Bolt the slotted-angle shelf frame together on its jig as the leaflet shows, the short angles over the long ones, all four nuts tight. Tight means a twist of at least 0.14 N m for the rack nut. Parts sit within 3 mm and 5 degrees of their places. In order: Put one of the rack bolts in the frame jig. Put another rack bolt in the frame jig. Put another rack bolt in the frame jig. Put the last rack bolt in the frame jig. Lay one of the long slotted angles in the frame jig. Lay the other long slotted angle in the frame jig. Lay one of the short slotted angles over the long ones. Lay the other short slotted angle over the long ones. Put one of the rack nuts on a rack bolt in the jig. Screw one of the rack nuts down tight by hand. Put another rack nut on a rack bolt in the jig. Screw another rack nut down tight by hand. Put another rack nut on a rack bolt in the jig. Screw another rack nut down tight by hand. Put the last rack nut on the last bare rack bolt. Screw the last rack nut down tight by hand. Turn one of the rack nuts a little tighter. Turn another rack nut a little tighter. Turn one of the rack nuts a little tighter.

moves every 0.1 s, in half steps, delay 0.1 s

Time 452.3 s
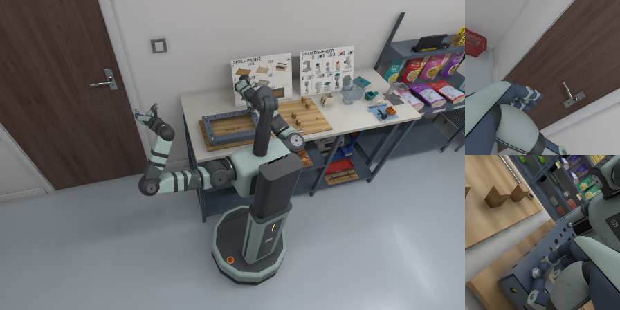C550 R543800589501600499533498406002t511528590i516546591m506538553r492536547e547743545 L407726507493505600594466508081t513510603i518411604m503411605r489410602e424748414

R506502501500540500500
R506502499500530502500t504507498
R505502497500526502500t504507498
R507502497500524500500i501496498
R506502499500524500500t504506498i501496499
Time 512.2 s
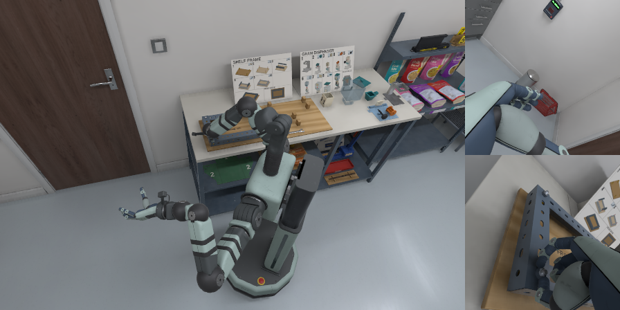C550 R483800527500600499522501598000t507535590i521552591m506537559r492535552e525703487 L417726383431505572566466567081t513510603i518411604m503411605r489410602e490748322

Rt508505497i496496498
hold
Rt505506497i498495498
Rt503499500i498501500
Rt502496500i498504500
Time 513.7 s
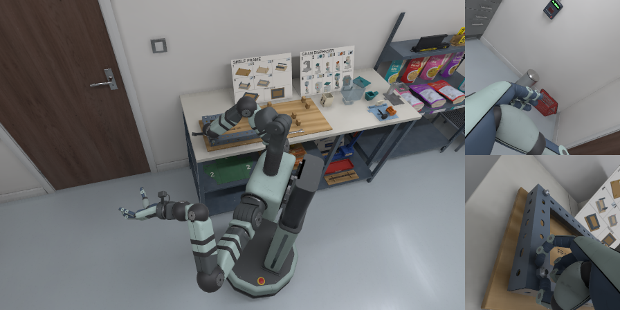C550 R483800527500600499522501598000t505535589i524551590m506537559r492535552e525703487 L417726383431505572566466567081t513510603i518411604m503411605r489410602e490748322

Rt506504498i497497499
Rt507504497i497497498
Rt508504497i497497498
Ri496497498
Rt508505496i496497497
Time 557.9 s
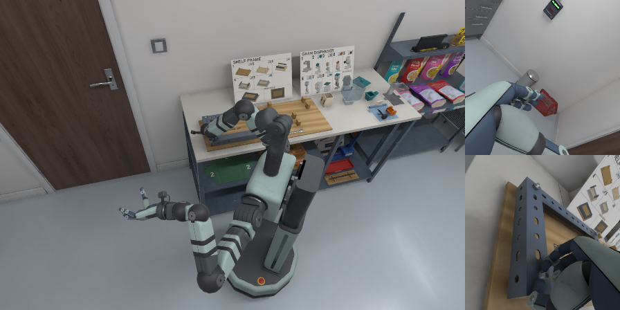C550 R484801528500600501535499594004t511527588i516549589m505537554r492535548e521705485 L417726383431505572567466566081t513510603i518411604m503411605r489410602e490748323

hold
hold
hold
R506526498497504497500
R506524498497512497500
R506524498497516497500
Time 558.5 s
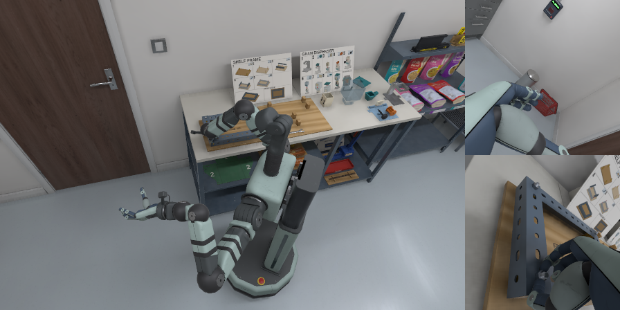C550 R484801528500600501538500593004t512527588i516549589m505537554r492535548e521706486 L417726383431505572567466566081t513510603i518411604m503411605r489410602e490748323

R506524498497518497500
R506524498497514497500
R506526498497508497500
hold
hold
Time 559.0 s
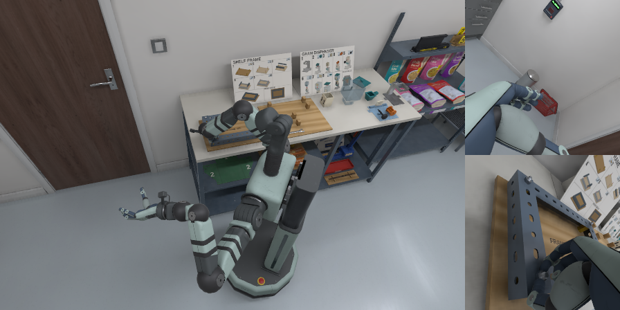C550 R484801528500600500546500589004t511527588i516550589m505537554r492535548e520707486 L417726383431505572567466566081t513510603i518411604m503411605r489410602e490748323

hold
R506524498497506497500
R506524498497512497500
R506524498497516497500
R506524498497518497500
R506524498497514497500
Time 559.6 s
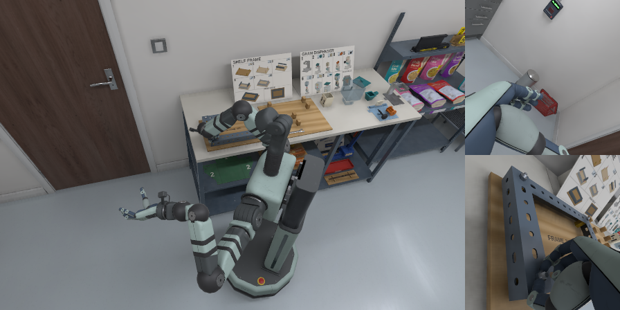C550 R484801528500600500553500585004t511527588i516550589m505537554r492535548e519707486 L417726383431505572567466566081t513510603i518411604m503411605r489410602e490748323

hold
hold
R504524499497504497500
R504524499497510497500
R506524498499516498500
R506526498499518498500
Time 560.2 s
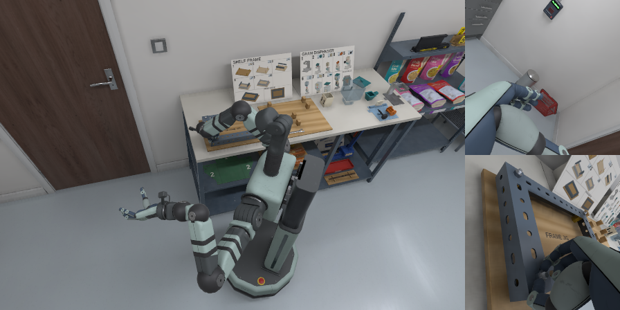C550 R484801528500600500558500581004t511527588i516550589m505537554r492535548e518709487 L417726383431505572567466566081t513510603i518411604m503411605r489410602e490748322

R506524498497518497500
hold
hold
hold
R503508500499502498500t505504499i501495499
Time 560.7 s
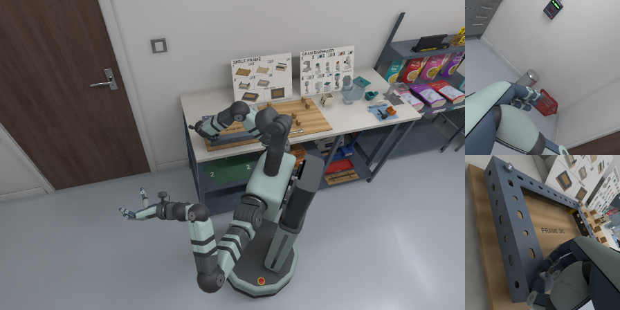C550 R484801528500600500566500575004t511527588i516550589m505537554r492535548e517710488 L417726383431505572567466566081t513510603i518411604m503411605r489410602e490748323

R504512499t499500500i500499500
R502512499499502498500t499499500i500501500
R503510500
R503508500t499498500i500501500
Rt499497501i500502501
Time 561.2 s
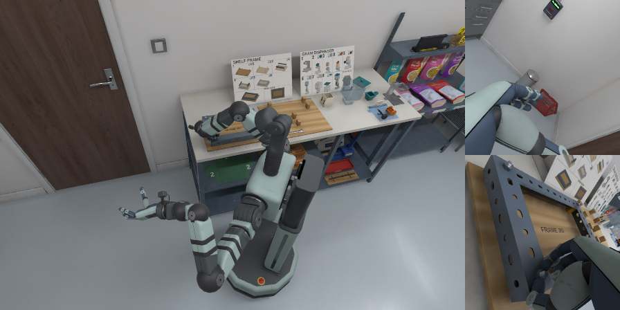C550 R484801528501600500566500575005t512526588i516550588m505537554r492535548e517710487 L417726383431505572566466567081t513510603i518411604m503411605r489410602e490748322

Rt499496501i499503501
R503504500
R503502500t499496502i499504502
R503500500
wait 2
R503480500i500502501
R501458502
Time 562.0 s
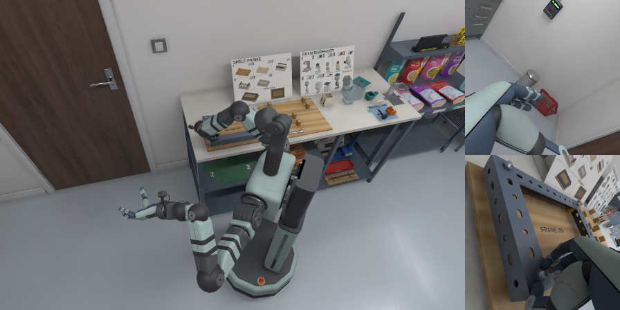C550 R484801528501600499566500575011t511522589i515554589m505537554r492535548e517709487 L417726383431505572566466567081t513510603i518411604m503411605r489410602e490748322

R499448508500490500500t501500501m500500503r500499503
R497454518500480500500t502500501i499501501m500500505r500499505
R494472534500466500500t503500501i499501501m500499506r500499505
R491492547500454500500i499502501m500500505r500500505
R489500554498446501500m500500504r500500503
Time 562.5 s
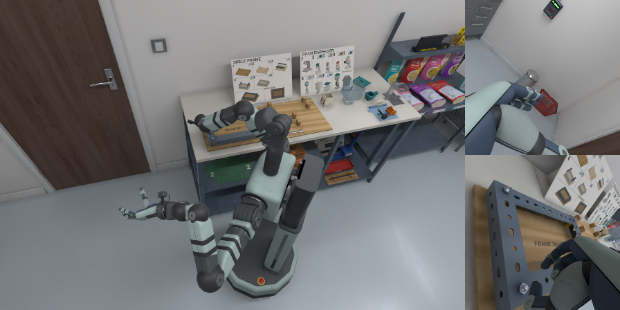C550 R483790533501600499551500586012t513522590i514556591m505536559r492534552e522704485 L417726383431505572567466566081t513510603i518411604m503411605r489410602e490748322

R487500556500442503500t501500500r500500502
R487500556500440503500
R487500556501440502500r500500501
R488500557501440502500
R488500557500440500500
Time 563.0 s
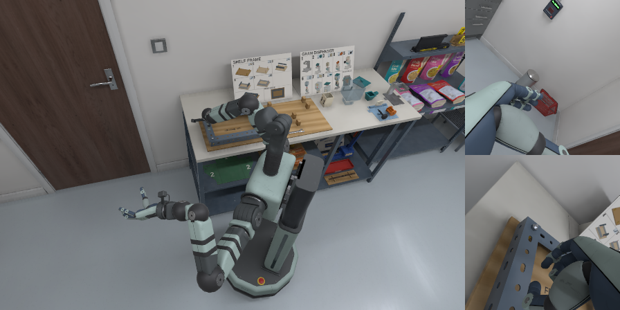C550 R479790546501600500504500600013t514522590i514557591m505536562r492534555e527702491 L417726383431505572567466566081t513510603i518411604m503411605r489410602e490748322

R487500559498440501500
R487500559500440503500
R487500556500440503500
R489500554500442500500
R489500549500448500500
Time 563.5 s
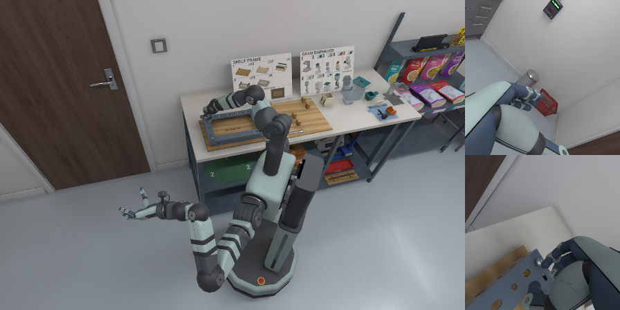C550 R475790561500600500451500587013t514522590i514557591m505536562r492534556e535701506 L417726383431505572567466566081t513510603i518411604m503411605r489410602e490748322

R491502542498456501500
R495512528498470501500
R499522517500482500500
R499518508501490502500
hold
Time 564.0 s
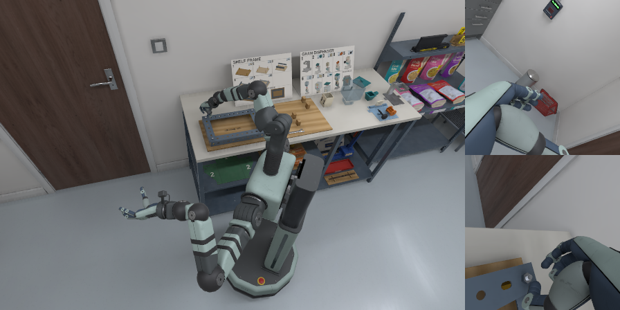C550 R472793571501600500424501565013t514522590i514557591m505536562r492534556e538705519 L417726383431505572567466567081t513510603i518411604m503411605r489410602e490748322

hold
hold
R501510502
R501524504
R501528504
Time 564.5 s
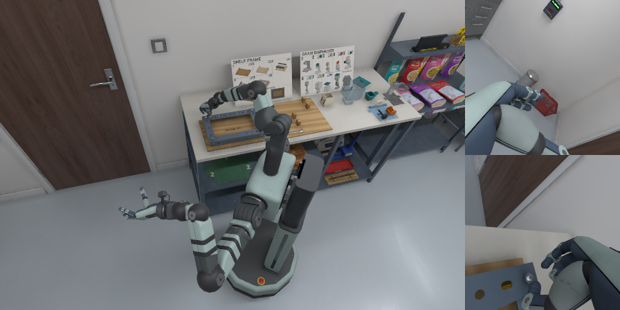C550 R472795572500600500423500564013t514522590i514557591m505536562r492534556e537707521 L417726383431505572567466567081t513510603i518411604m503411605r489410602e490748322

R501524502
R502514499
hold
hold
R501500502500488500500t500501500i500499500
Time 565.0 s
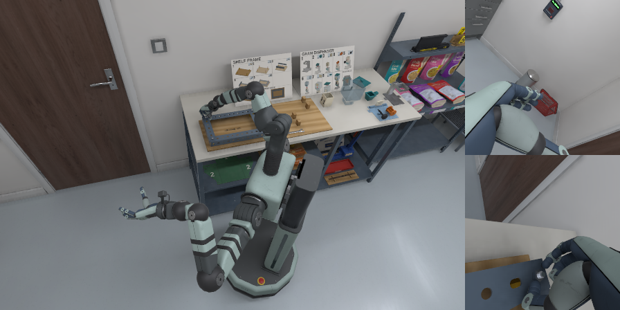C550 R472800572500600500423500564013t514522590i514557591m505536562r492534556e536708522 L417726383431505572566466567081t513510603i518411604m503411605r489410602e490748322

R501502502499476498500t500502500
R503504503497480500500t501506498i501495498m500500499r500500498
Rt500501500i500500501m500500501r500499500
R503504500t500504499i500496499m500500499r500500499
R502504499t500504499i500496499m500500497r500500498
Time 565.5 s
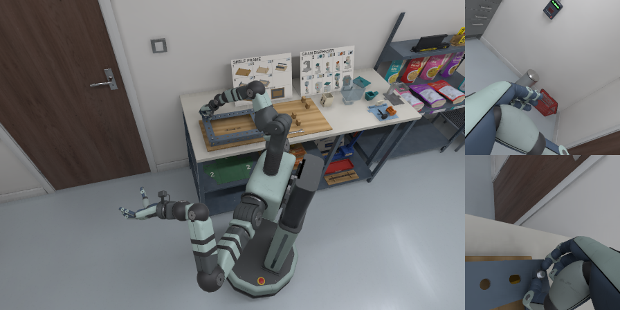C550 R472800572500600499416501554008t515525590i515554590m505536561r492534555e538710525 L417726383431505572567466567081t513510603i518411604m503411605r489410602e490748322

Rm500500497
Ri500497500m500500497r500500498
Rt501502500i500500501m500500497r500500498
Rt501501500r500500498
R500504500t501502500i500500501m500501498
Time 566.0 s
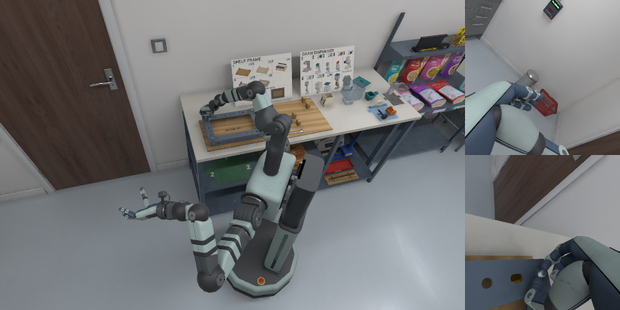C550 R472800572500600499416500554004t514527589i515551589m505536557r492534552e538710525 L417726383431505572567466567081t513510603i518411604m503411605r489410602e490748322

R498508501503500500500t501507498i501495499r500501499
R498510501t502513494i502490495r500501499
R498512501t502516493i502489494m500501499r500501498
Rt502517492i502488494m500500498
R498514501r500501498
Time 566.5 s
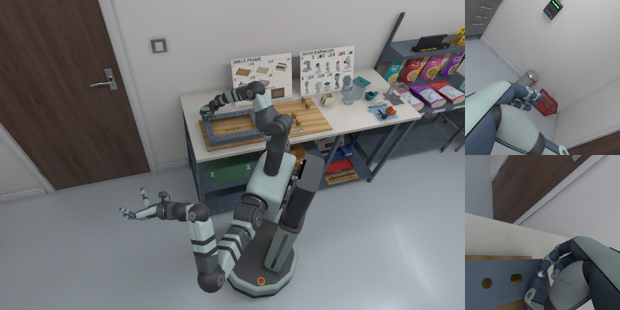C550 R472801572500600501416499554004t514527589i516549589m505537556r492535550e537710525 L418726383431505572567466566081t513510603i518411604m503411605r489410602e490748322

Rm500500498r500501498
hold
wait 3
R498514501499506498500
R498514501499514498500
R498514501499522498500
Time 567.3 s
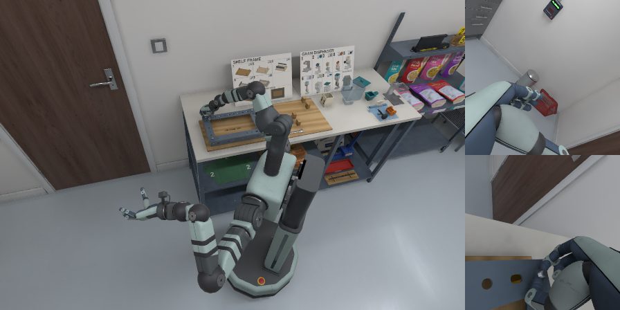C550 R472800572500600501416499555004t514527589i516549590m505537553r492536547e537710525 L418726383431505572567466566081t513510603i518411604m503411605r489410602e490748322

R500514503499528498500
R500514503500532500500
R500512503500532500500
R500514503499526498500
R500514503499518498500
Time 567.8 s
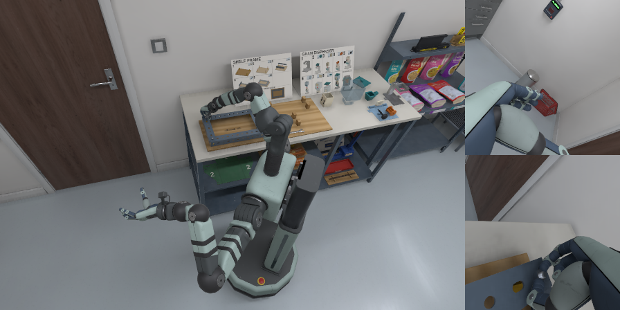C550 R472800572499600501434499575004t512527589i516549590m505537553r492536547e532709520 L417726383431505572567466566081t513510603i518411604m503411605r489410602e490748322

R500514503499512498500
Rt506518491i502488493
hold
hold
hold
R500514503500506500500
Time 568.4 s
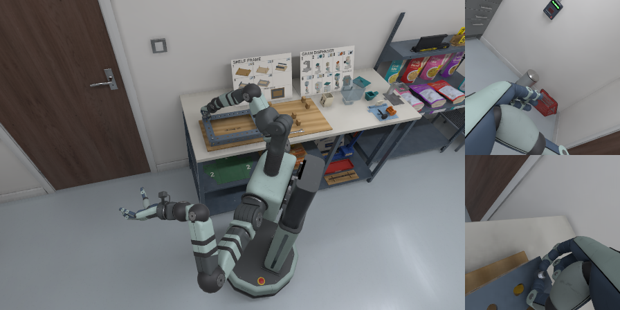C550 R472800572500600501439499579004t512527589i517549590m505537553r492536547e532709519 L418726383431505572567466566081t513510603i518411604m503411605r489410602e490748322

R500514503500512500500
R500514503499520498500
R500514503499526498500
R500514503499524498500
R500516503500518500500
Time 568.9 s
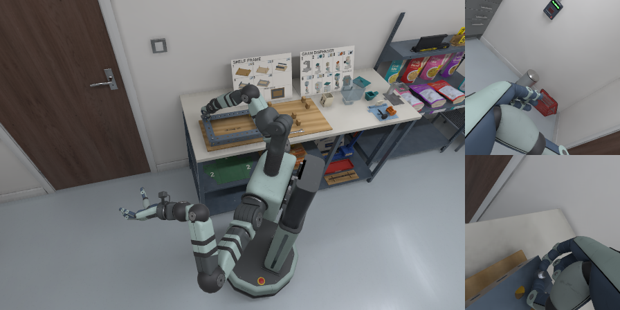C550 R472800572500600501451499587004t512527589i517549590m505537553r492536547e529710516 L417726383431505572567466566081t513510603i518411604m503411605r489410602e490748322

hold
hold
R500516503499502498500t508518491
hold
R500502503500500500500t506514494i500490495
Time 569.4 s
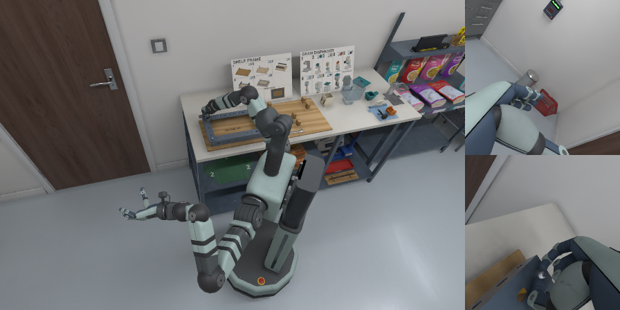C550 R472800572500600501456499590004t511527589i517549590m505537553r492536547e528710516 L418726383431505572567466566081t513510603i518411604m503411605r489410602e490748322

R500506503t502505498i500496498
R500510503499504498500t500499500i501500500
Ri501501500
R498508501t499499500i501501500
R500506503t499498500i500502500
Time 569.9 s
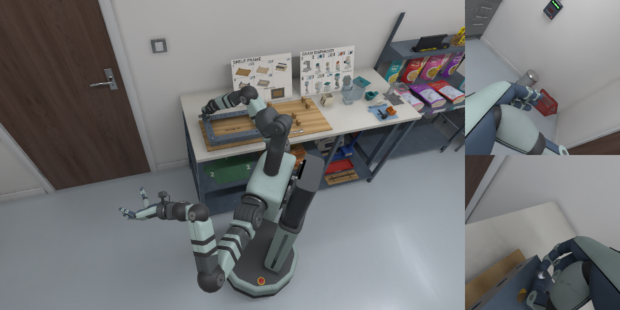C550 R472801572500600501457500590004t511526589i517549589m505537553r492536547e528710515 L417726383431505572567466566081t513510603i518411604m503411605r489410602e490748322

Rt500496501i500505501
Rt500495501i500506501
R503504500t500495501i500506501
R503500500i500505501
R503498500t501497501i500504501
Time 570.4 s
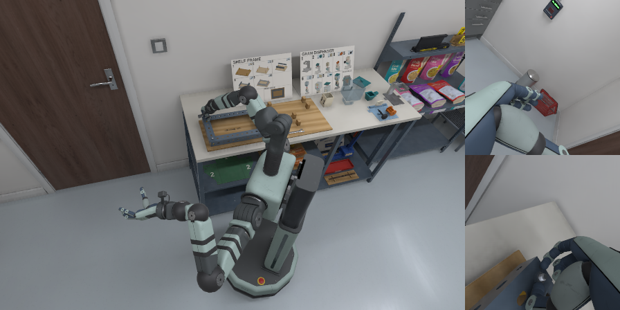C550 R471801572500600500457500590011t510522589i517554589m505537553r492536547e528710515 L417726383431505572566466567081t513510603i518411604m503411605r489410602e490748322

Rt504498502i497504503m500499509r500498508
Rt504500501i498501501
Rt503505499i499495499m500500506r500499505
Rt502510497i501490497m500501499r500500499
Rt501510497i501490497m500500497
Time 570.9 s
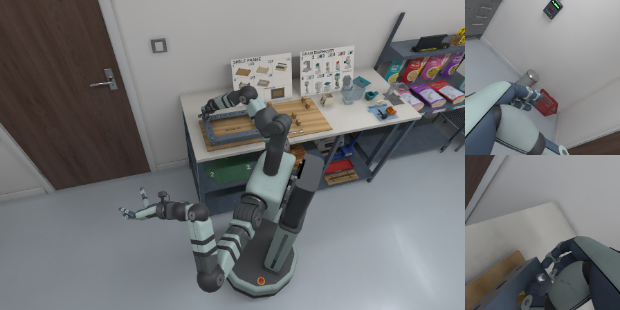C550 R472800572500600500457500590013t514521590i515556591m505536561r492534554e528709515 L417726383431505572566466567081t513510603i518411604m503411605r489410602e490748322

Rt500498501i499504502m500500502r500500502
Rt500494502i498510503m500500502
Rt500493502i498511503r500500503
R501498502t500494501m500500502
R503498500t500496501i499505501
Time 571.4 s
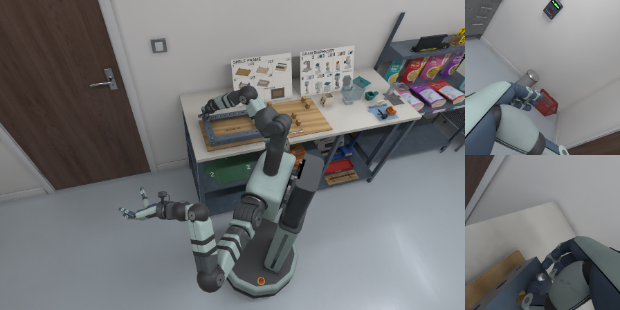C550 R471800572500600501457500590013t514521590i514557591m505537561r492534555e528709515 L417726383431505572566466567081t513510603i518411604m503411605r489410602e490748322

Rt500499500m500500501
Rt500502500
Ri500499500
Ri500498500
hold
R503498500498492501500t500502500i500497500
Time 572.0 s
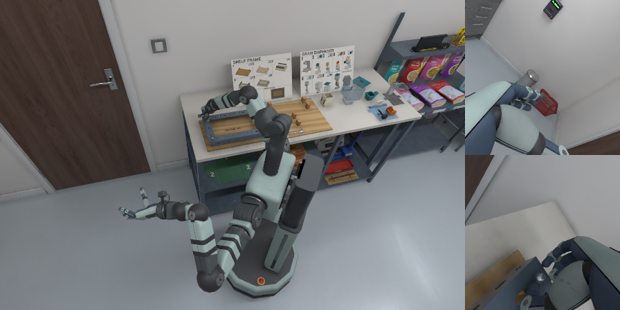C550 R472800572500600500457500590016t514520591i514560592m505537562r492534556e528709515 L417726383431505572566466567081t513510603i518411604m503411605r489410602e490748322

R506498500500476503500t500503499i501496499
R507500502500466503500t501509497i502489496m500500498r500500498
R506500500500464500500t501515494i503484492m500500497
R503500497500472500500t501512495r500500497
R502500496500484500500i503485493m500500497
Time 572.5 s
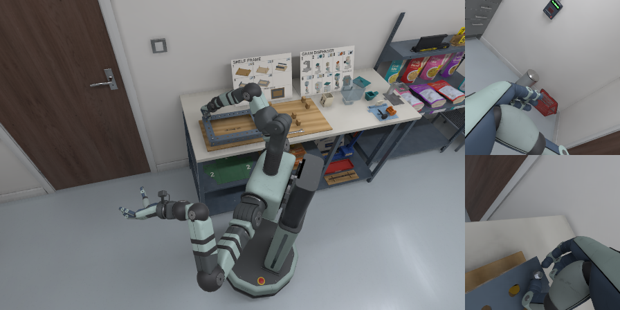C550 R472800573500600501437499578011t515524590i514559592m505537560r492534554e533708519 L417726384431505572567466567081t513510603i518411604m503411605r489410602e490748322

Rt500509497i503486494m500500497r500500498
Rt499507497i502487494r500500498
Rt498497501i500498499m500500504r500500503
R499500493t498496501i501497499
R498502491497496500500t498496501
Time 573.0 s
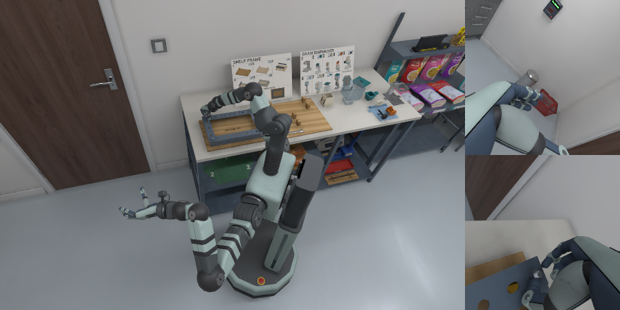C550 R472800573499600501434499575013t514523590i514560592m505537561r492534554e534708520 L417726384431505572567466567081t513510603i518411604m503411605r489410602e490748322

R497502490497494500500i501496499
R498502491499494498500t500499500i501495498
Rt500501500i501494498
R501500492i501493498
Ri501493497
Ri501492497
hold
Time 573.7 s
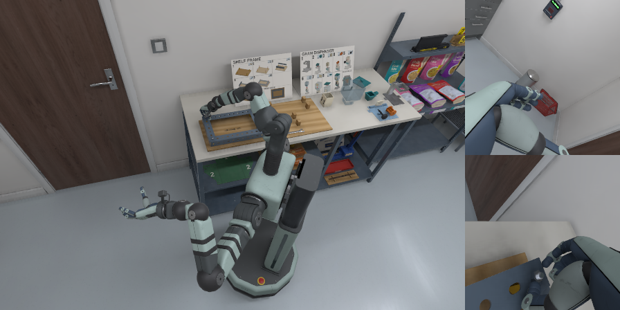C550 R472800573500600500432500573014t514522591i514560592m505537562r492534555e534708520 L417726384431505572567466567081t513510603i518411604m503411605r489410602e490748322

Rt501502500i501497499
Rt501505498i502492497m500500499r500500499
R501502489t501511495i502486493m500500497r500500497
R499504490t502516493i504480490
R499506490t501514494m500500497
Rm500500497r500500498
Rr500500498
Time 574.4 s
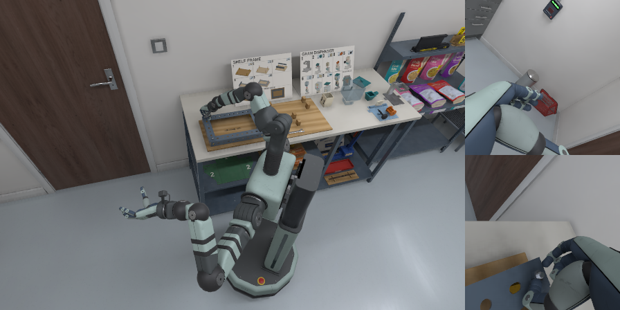C550 R472800572500600500432499574012t514525590i514561592m505537559r492534552e534708520 L417726384431505572567466567081t513510603i518411604m503411605r489410602e490748322

Rm500500497r500500498
R502498499500500500500r500500498
Rm500500498r500500498
Rm500500498r500500498
R500500497m500500498r500501498
Rm500501498
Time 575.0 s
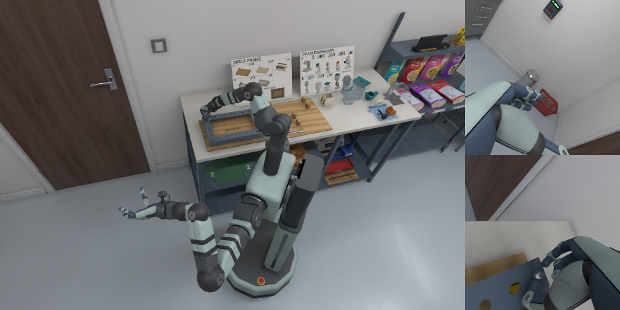C550 R472800573500600500433499574012t515524590i514560593m505537553r492535548e534708520 L417726383431505572566466567081t513510603i518411604m503411605r489410602e490748322

Rt501513494i503481490
R500504494i503482490r500501499
R500508494499496498500
Rt501513495i504483491
R500508494
hold
Rt500513495
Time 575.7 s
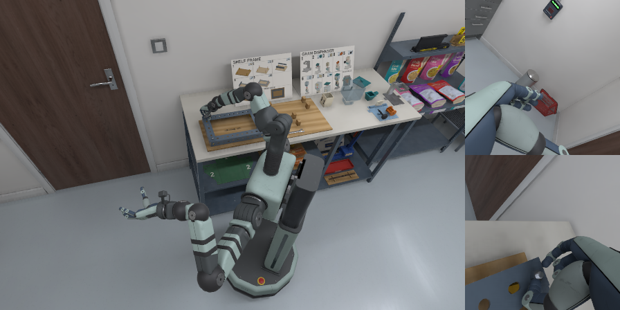C550 R472800573500600501432499573013t515524590i515560592m505538553r492536547e534709520 L417726383431505572567466567081t513510603i518411604m503411605r489410602e490748322

Rt500508497i501488495
R499506493t500502499i500497499
R499504493t499500500i499500500
R499500493t501500500i501500500
hold
R500498497
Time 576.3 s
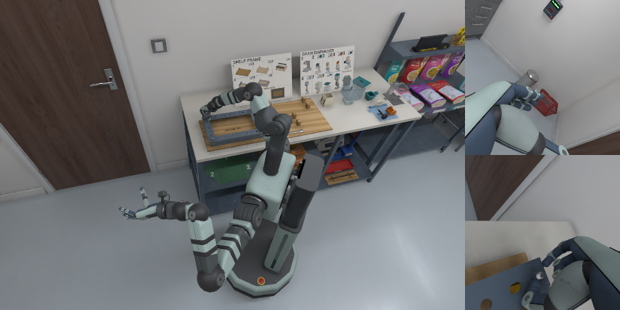C550 R472800572500600500432500573014t515523590i514562592m505538553r492536547e534709520 L417726383431505572566466567081t513510603i518411604m503411605r489410602e490748322

R502498496
R502496496t500501500i501497500
hold
Ri501496499
R500498497i501495499
hold
Ri501495498
Rt499499500i500495497m500499509r500498508
